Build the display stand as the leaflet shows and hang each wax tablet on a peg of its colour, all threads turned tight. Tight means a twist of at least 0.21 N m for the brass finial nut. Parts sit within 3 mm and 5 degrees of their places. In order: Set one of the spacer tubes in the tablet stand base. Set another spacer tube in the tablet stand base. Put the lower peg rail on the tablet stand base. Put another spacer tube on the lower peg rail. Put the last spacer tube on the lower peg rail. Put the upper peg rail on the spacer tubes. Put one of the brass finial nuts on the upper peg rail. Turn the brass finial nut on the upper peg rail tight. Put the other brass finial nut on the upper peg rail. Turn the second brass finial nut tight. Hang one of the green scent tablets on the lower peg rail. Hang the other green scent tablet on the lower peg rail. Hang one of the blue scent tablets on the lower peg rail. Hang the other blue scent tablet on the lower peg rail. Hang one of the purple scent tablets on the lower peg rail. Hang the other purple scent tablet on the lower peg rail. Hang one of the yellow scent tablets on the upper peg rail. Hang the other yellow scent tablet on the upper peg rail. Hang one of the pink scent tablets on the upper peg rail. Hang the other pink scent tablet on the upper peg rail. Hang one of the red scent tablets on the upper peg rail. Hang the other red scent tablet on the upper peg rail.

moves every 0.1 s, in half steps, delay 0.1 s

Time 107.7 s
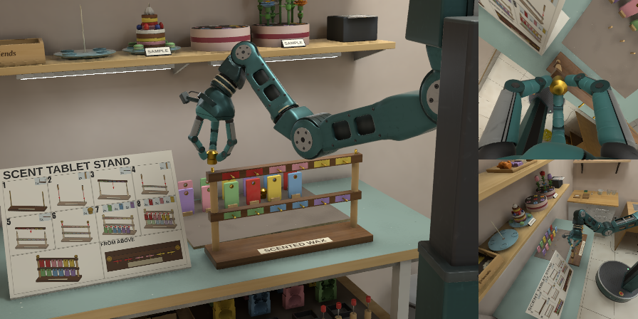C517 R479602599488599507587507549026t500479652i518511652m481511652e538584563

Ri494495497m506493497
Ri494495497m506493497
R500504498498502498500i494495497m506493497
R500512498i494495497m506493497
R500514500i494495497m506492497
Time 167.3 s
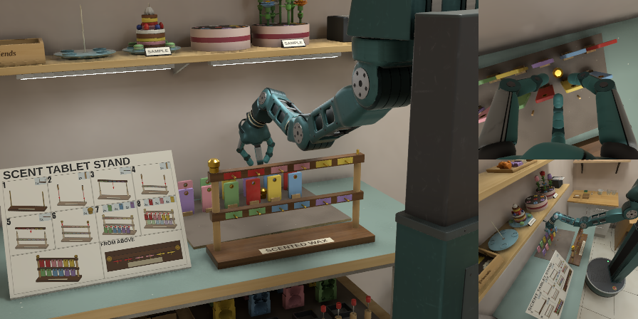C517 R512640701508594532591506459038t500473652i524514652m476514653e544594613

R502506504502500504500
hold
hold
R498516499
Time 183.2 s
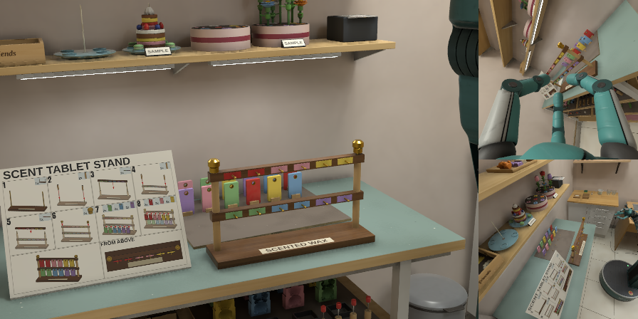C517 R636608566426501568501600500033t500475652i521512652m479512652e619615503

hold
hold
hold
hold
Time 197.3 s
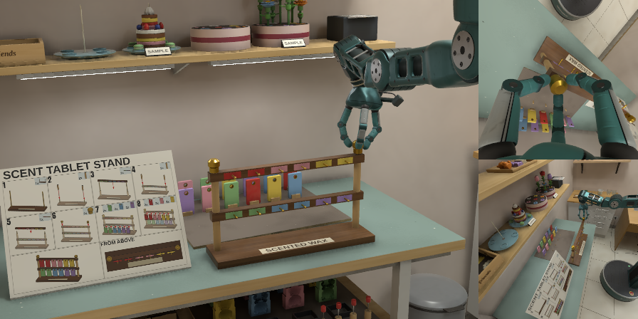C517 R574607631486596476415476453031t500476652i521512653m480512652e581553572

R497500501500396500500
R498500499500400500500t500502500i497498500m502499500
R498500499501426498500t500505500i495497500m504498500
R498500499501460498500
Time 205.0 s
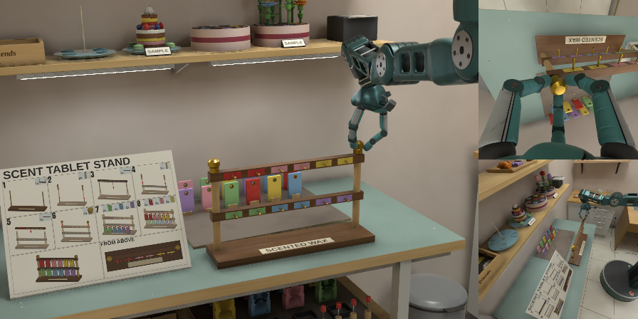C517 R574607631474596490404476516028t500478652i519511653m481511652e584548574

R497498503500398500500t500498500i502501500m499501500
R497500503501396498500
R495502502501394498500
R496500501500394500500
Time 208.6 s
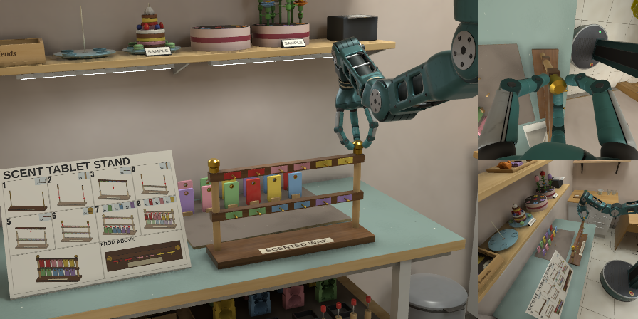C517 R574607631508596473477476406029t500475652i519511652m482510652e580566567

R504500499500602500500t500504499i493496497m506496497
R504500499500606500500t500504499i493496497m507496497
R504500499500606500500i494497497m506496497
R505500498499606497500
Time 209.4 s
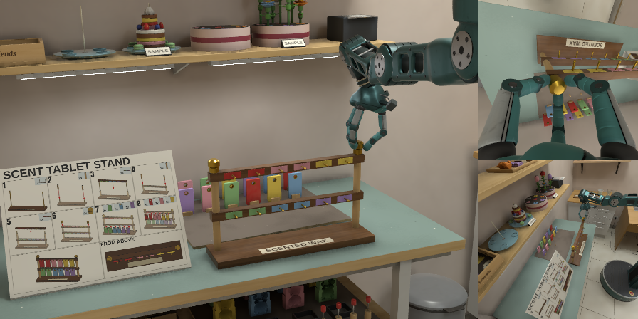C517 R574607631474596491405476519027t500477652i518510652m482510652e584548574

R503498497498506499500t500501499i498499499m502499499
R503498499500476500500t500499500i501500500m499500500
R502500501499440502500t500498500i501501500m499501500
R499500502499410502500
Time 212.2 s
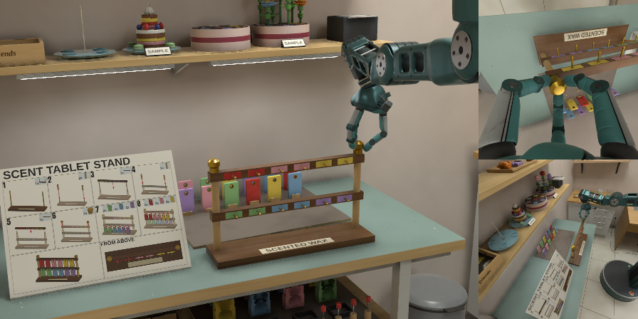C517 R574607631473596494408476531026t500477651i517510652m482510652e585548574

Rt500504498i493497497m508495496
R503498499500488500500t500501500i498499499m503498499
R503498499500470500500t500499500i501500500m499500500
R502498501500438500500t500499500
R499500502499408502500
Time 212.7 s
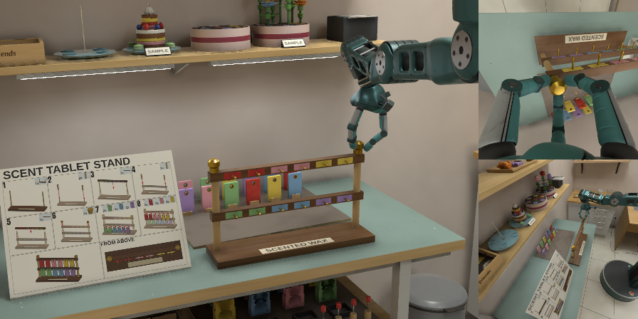C517 R574607631474596491405477522028t500477651i518511652m481511652e584547574

R497500503499394502500t500501500
R494502504502392501500
R493502502503390499500
R494500500503392499500m502499499
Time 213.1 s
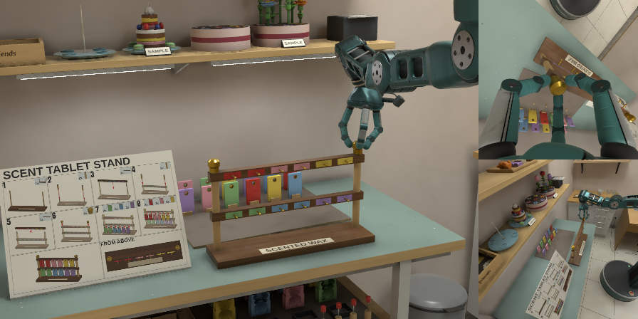C517 R575607631483596477411475463030t500477651i519511652m479512653e581554572

R496500501502394501500m502499499
R496500501500400500500t500498501i499499501m501500500
R496500501500426500500t500500501i499500500m501499500
R498500499500460500500t500504499i495497498m505497498
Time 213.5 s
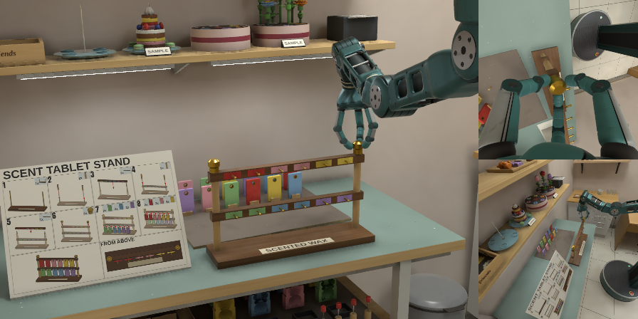C517 R574607631507596473473476407029t500476652i519511652m480511652e580565568

R500500500500494500500t500508497i491495495m509495496
R504500501500522500500t500504498i495497497m504497498
R504500501499560502500t500504498i494497497m505497498
R504498499500590500500t500504498
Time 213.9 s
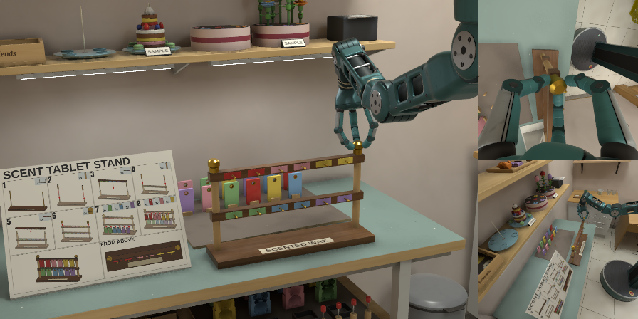C517 R574607631510596474483476404027t500477652i518510652m482510651e580567567

R506500500500604500500t500505498i493496497
R506500500500606500500
R505498498500606500500m506496497
R506498496501606498500t500505498i493496497m507496497
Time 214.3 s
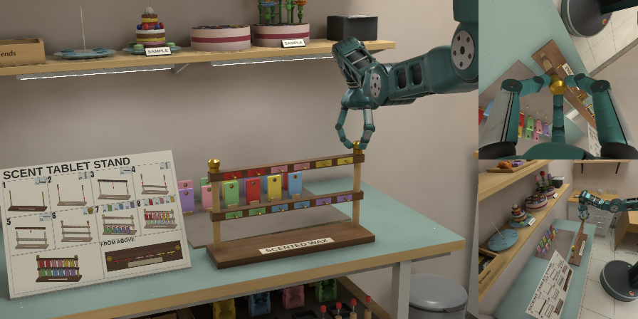C517 R574607631489596474423475441027t500477652i518510652m482510652e581557571

R503500497498606499500
R503500497498600499500t500506498i492496497m510495496
R504498495500574500500i492495496m510494495
R503498497500540500500t500505498i494496497m508496496
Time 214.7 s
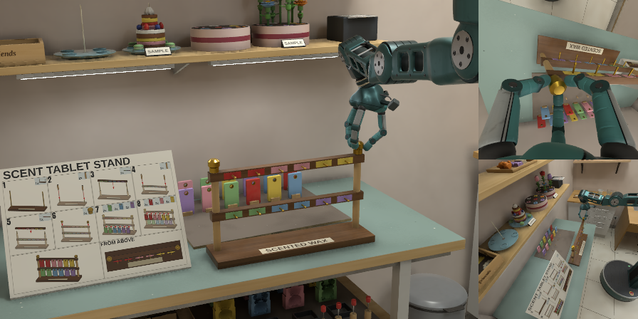C517 R574607631474596489404476512027t500477651i517510652m482511652e584547574

R503500499500506500500t500501500i498499499m503498499
R503500499500478500500t500499500i501500500m499500500
R502500501500440500500t500498500
R499500504500408500500
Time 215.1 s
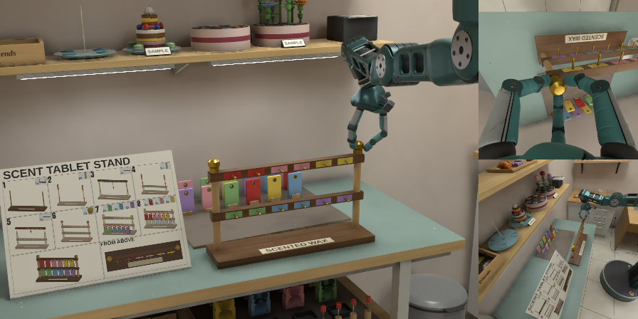C517 R574607630474596492405476522028t500477652i518511652m480511652e584548574

R496500505500394500500t500499500
R494500504500390500500t500501500
R495500502500392500500
R496500501502394501500
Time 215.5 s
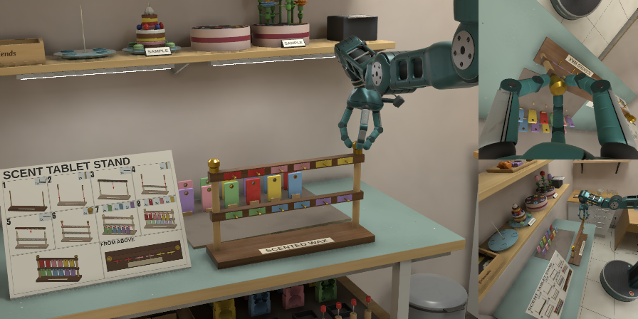C517 R574607631483596477411476462031t500476651i519511652m479512652e581554572

R496500501502394501500t500501500
R496500501500400500500t500498501i501501501m501499501
R496500501500428500500m503498501
R498500499502460501500
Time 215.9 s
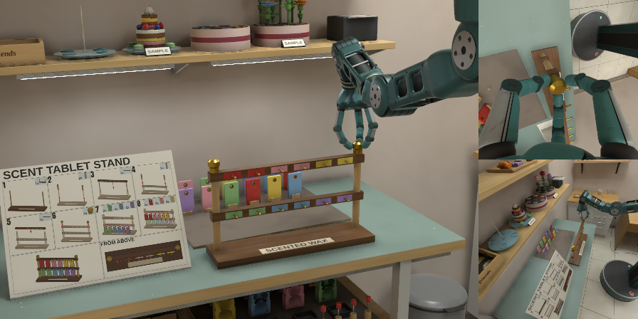C517 R574607631507596473473476407030t500476652i519511652m480511652e580565568

R503502499500492500500t500502500i497498499m502499499
R504500499500522500500t500506498i493496497m505497497
R504500501500560500500t500509497i489494495m509495495
R504500501500592500500t500505498i493496497m507496496
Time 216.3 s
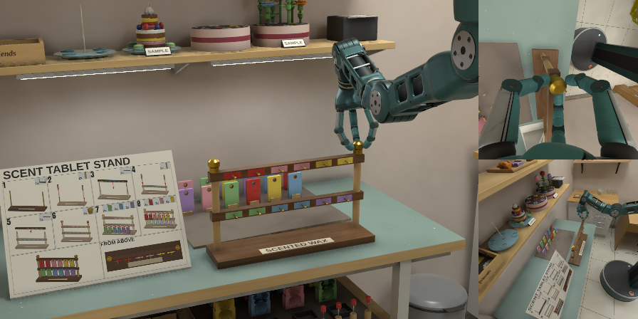C517 R574607631510596474483476404028t500476652i519511652m482511652e580567567

R504498499500604500500
R504498499500606500500
R505498498500604500500t500505498
R505498498500606500500
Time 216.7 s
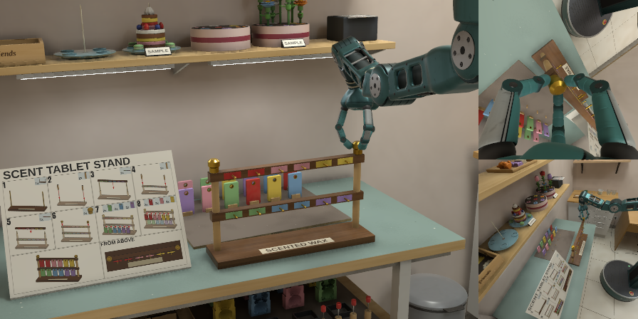C517 R574607631489596474423476440027t500476652i518510652m482510652e581557571

R506498496500606500500
R504498495500600500500t500506498i492496496m508495496
R504498495498572499500i491495496m510494496
R504498495498540499500t500505498i493496497m508495497
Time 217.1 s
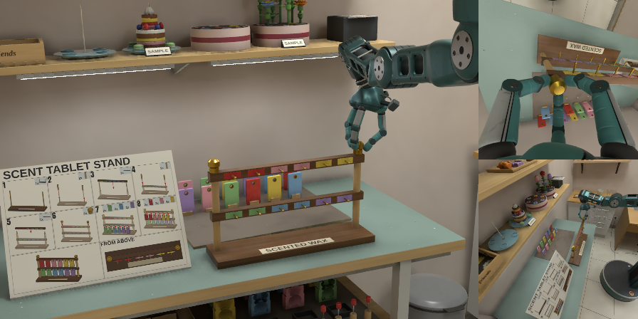C517 R574607631474596490404476512027t500477652i518510652m482510652e584549574

R503498497500508500500t500501499i498499499m503498499
R503498499500478500500t500499500i501500500m499500500
R500498500500440500500t500498500i501501500m499501500
R499500502499408502500
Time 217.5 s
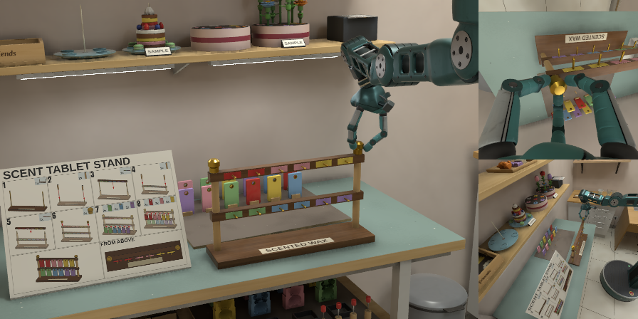C517 R574607631474596492405476522028t500477651i519511652m481511653e584548574

R497502503499394502500t500499500m500500499
R494500504500392500500t500501500
R493500502501394498500m502499499
R494500500502394501500
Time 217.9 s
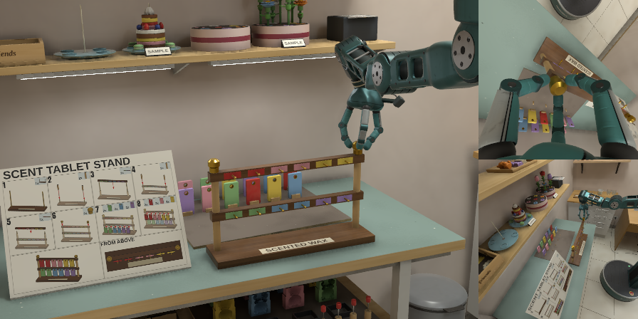C517 R574607631486596475415475453031t500475652i519511652m479512652e581554572

R496500501502394501500
R496500501502398501500t500498500i498499500
R496500499500426500500i497498500m503498500
R498502499500460500500i501500500
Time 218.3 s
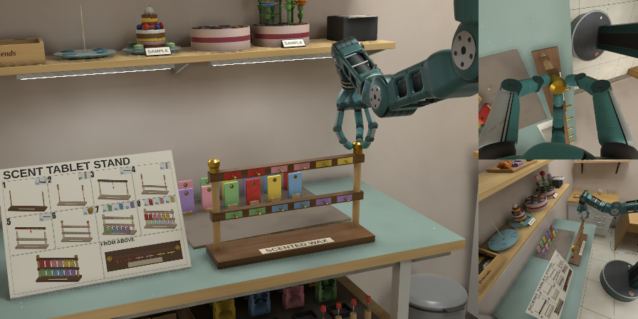C517 R574607631507596474474476406030t500475652i519511652m480511652e580565568

R501500503500494500500t500499501m503498501
R504500501500524500500t500502500i496498498m502499499
R506500502500560500500t500505499i491495497m506497497
R506500502500590500500t500509497i487493495m510494495
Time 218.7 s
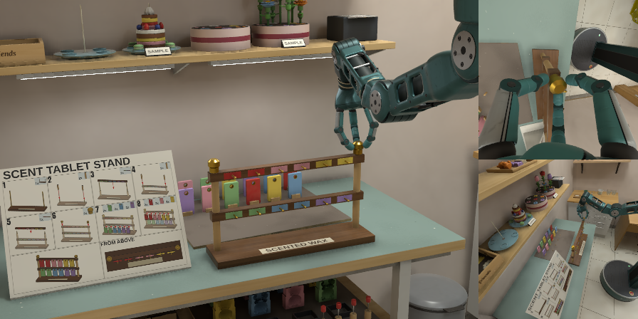C517 R574607631510596474482476404030t500474652i520511652m482510653e580567567

R506500500500604500500t500507497m510494495
R504500499500606500500
R504500499500606500500t500504498i492496496m508495495
R505500498500606500500i493496497m507496496
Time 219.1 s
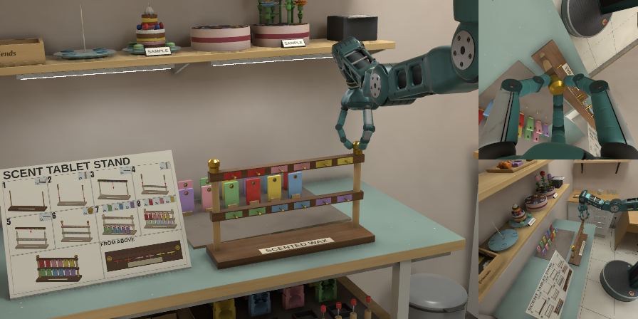C517 R574607631489596474423476441026t500476652i517510652m482510652e581557571

R505500498500606500500
R506500496498600499500i492496496m508495496
R506498496498574499500t500505498i491495495m510494495
R505498498498542499500t500506498i490495495
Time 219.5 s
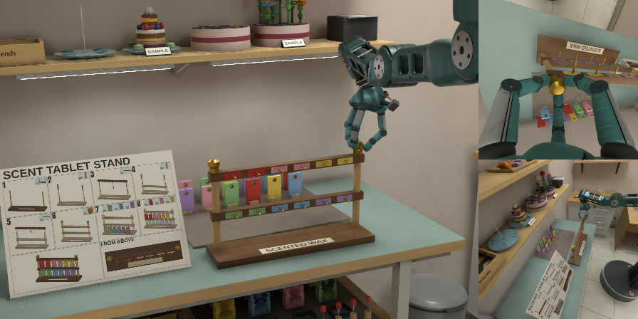C517 R574607631475596487403475503027t500476651i517510652m482510652e584548574

R505500498500520500500i490495495
R505498498500506500500i490495495
Rt500505498i490495495
Ri490495495
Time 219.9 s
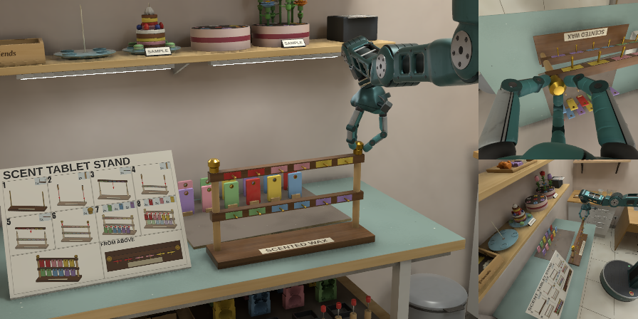C517 R574607631473596495408476531026t500477651i517510652m482511652e585548574

R505500498500498500500t500504499i492497497m508495497
R504500499500488500500t500501500i497499499m503498499
R504500499500470500500t500499500i501500500m499500500
R504500501499438502500t500499500
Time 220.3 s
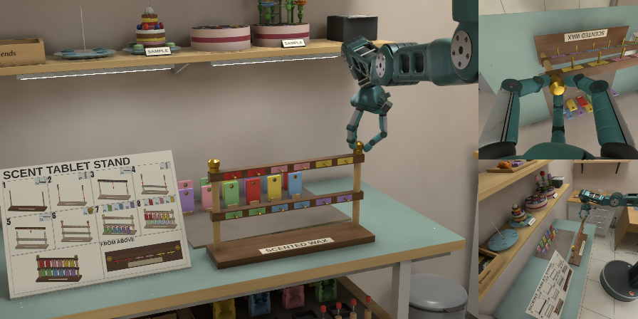C517 R574607631474596494407476528027t500476652i517510652m481511652e584548574

R501500503499408502500
R497500503500394500500t500501500
R495500502501394498500
R493500502500394500500
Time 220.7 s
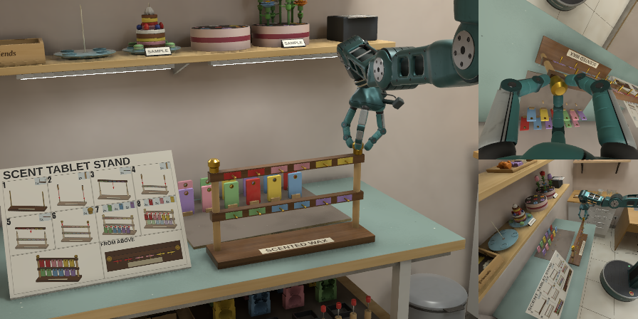C517 R575607631481596479408476471031t500476651i519511652m479512653e582552573

R494500500500394500500t500501500m502499499
R496500501502394501500
R496502501502400501500t500499501
R498500499500428500500t500502499i496497498m504498498
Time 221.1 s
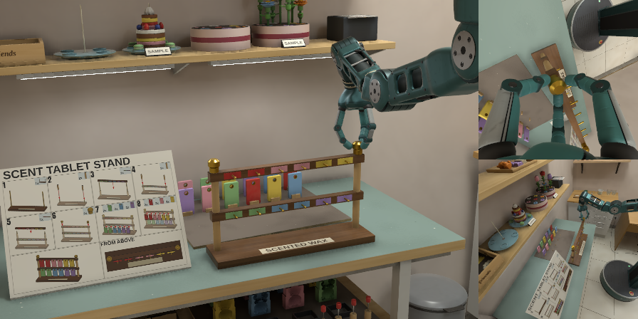C517 R574607631502596472457476413029t500476652i519511652m480511652e580563569

R498500499500460500500t500506498i491495496m508495497
R500500500500492500500m508495497
R502500501500522500500t500505498i493496497m505497498
R504500501499560502500m505497498
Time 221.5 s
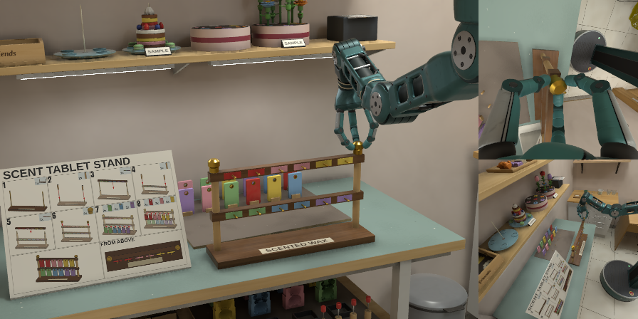C517 R574607631512596475489476403027t500477652i518510652m482510651e580568567

R506500500499592502500
R506500500500604500500
R504500499499606497500
R505500498498606499500i493496497m506496497
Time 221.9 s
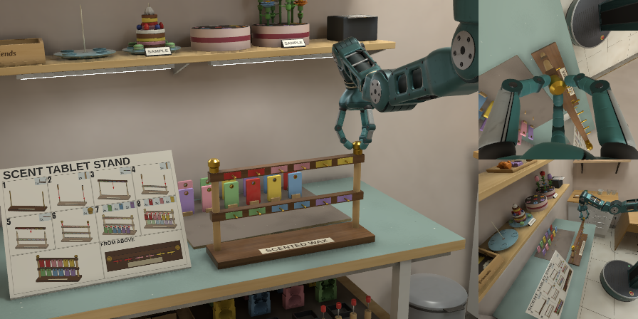C517 R574607631494596473437476426027t500477651i518510652m482511651e581560570

R505500498500606500500t500505498m507496497
R506500496500606500500i492495497
R504500495500600500500t500506498i491495496m509495496
R504500495498574499500
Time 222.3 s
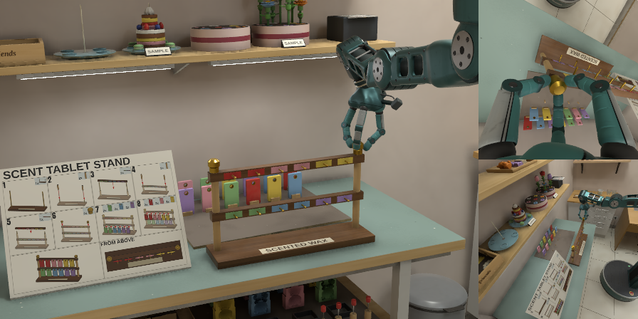C517 R574607631477596485403475494027t500477651i518510652m482511652e583550573

R503500497498540499500t500505498i493496497m507496497
R503500499498506499500t500501499i498499499m503498499
R503500499500478500500t500499500i501500500m499500500
R502500501500440500500t500498500
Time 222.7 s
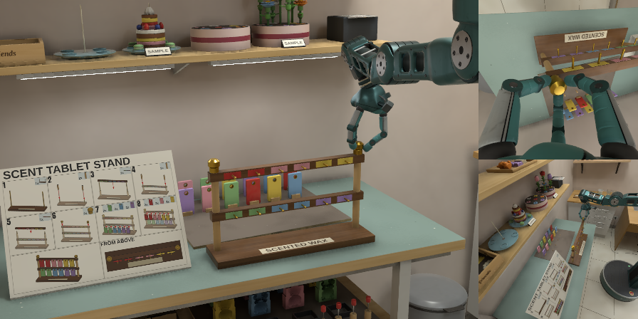C517 R574607631473596493407476527027t500477651i518510652m481511652e584547574

R499500502499408502500
R497500503500396500500t500499500
R495502502500392500500t500501500
R493500502500392500500
